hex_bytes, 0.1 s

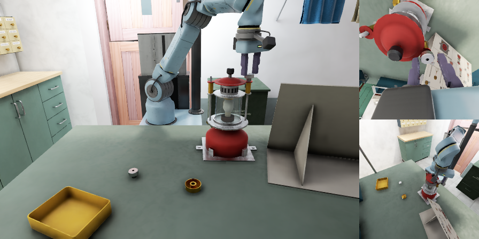R 191 137 686, 1 100 0, 86 0 51, 35. Base. Camera 405, -1 39 92, 100 3 0

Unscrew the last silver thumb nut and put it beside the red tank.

80681182A800800800845800800800
